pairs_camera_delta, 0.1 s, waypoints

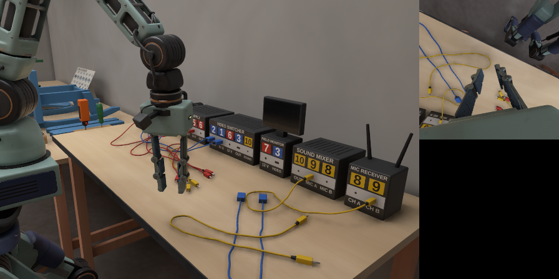R -84 94 748, 2 93 36, -97 -6 21, 34. Base. Camera 415, 0 -95 -30

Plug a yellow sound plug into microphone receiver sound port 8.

position x=+0 y=+1 z=+0 rotation rx=+0.1 ry=+0.0 rz=+0.0 | base forward=+0 left=-13 turn_left=+0.0
